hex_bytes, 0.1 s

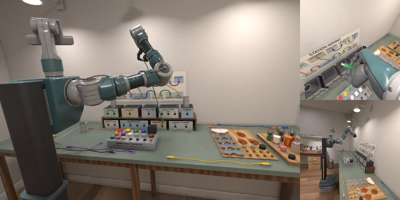R -53 -57 1059, -41 76 50, 88 18 44, 2, tips 19 34 107, 18 57 108, 7 45 63, -10 43 56, -22 42 50. Base. Camera 529, -1 21 98, 100 6 0

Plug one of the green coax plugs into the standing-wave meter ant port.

7FD8057FE800800800FFF8008008008008008008008008008008008008008008008076FF7FF
